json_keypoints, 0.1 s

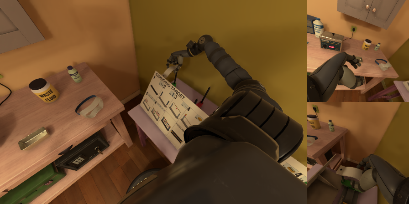R 494 -521 218, -2 45 -89, 100 2 -1, 28, tips 16 17 124, 16 77 125, 6 43 69, -10 40 59, -22 40 54. L 428 331 277, 20 -79 -58, -97 -25 1, 38, tips 15 -20 124, 24 -73 126, 6 -73 125, -10 -40 66, -21 -39 59. Base. Head -40 54. Camera 106 -47 710, 44 -37 -81, -64 -76 0
{"right": {"points": [496.1, -574.7, 325.1, 469.9, -521.4, 218.0, 517.8, -520.6, 217.5], "thumb": [16.3, 17.0, 124.1], "index": [15.8, 76.8, 125.4], "middle": [6.2, 43.2, 68.7], "ring": [-10.1, 40.3, 59.4], "little": [-21.6, 39.7, 53.8]}, "left": {"points": [403.6, 426.3, 345.9, 399.8, 324.0, 277.0, 455.8, 338.6, 276.6], "thumb": [14.5, -20.3, 124.2], "index": [23.9, -73.0, 125.6], "middle": [6.0, -73.2, 125.4], "ring": [-9.7, -40.3, 66.0], "little": [-21.4, -39.3, 59.5]}, "base": [0.0, 0.0, 0.000], "head": [-0.700, 0.950]}

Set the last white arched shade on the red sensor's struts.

{"right": {"points": [494.3, -572.8, 340.2, 467.8, -519.2, 233.3, 517.1, -520.5, 231.8], "thumb": [15.8, 16.5, 124.1], "index": [15.5, 77.3, 125.4], "middle": [6.2, 43.2, 73.7], "ring": [-10.2, 40.5, 62.2], "little": [-21.6, 39.7, 55.8]}, "left": {"points": [403.7, 426.5, 345.7, 399.9, 324.1, 276.8, 455.9, 338.7, 276.3], "thumb": [14.2, -19.6, 124.2], "index": [23.9, -73.0, 125.5], "middle": [5.8, -73.2, 125.5], "ring": [-9.8, -40.5, 66.0], "little": [-21.2, -39.3, 59.1]}}
